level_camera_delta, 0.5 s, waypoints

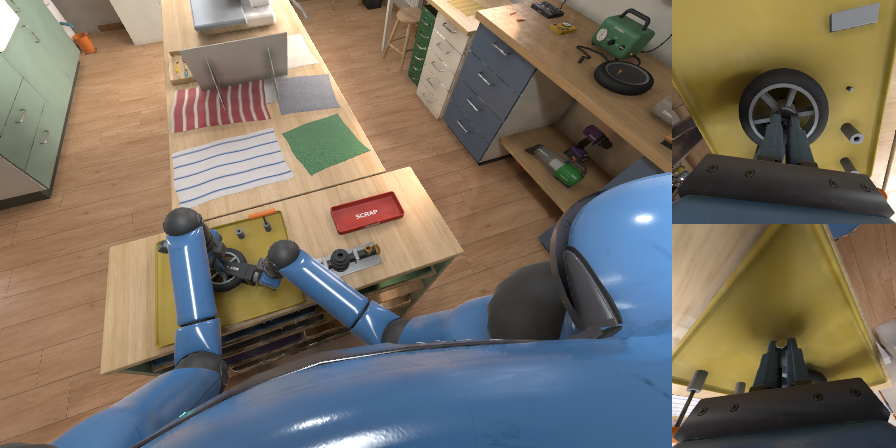R -203 804 293, -37 92 9, -22 1 -98, 13. L -339 764 324, 0 100 0, 5 0 100, 11. Base. Camera 840, 0 86 51, 100 0 0

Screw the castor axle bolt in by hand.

R500500500500500500487 L501499500500590500515 B500500500
